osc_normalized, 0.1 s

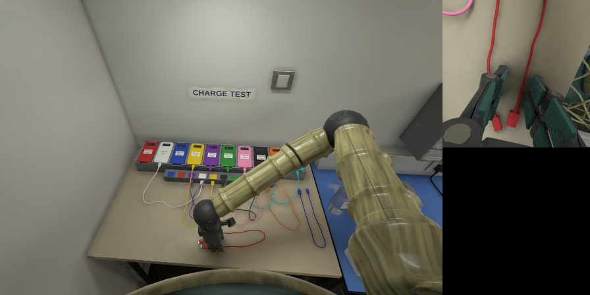R 461 -65 821, -3 -12 -99, -98 22 0, 34. Base. Camera 130 -17 1675, 70 -14 -70, -19 -98 0

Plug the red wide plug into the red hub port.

[-0.018, 0.026, 0.000, 0.000, 0.000, 0.000, 0.39, 0.000, 0.000, 0.000]
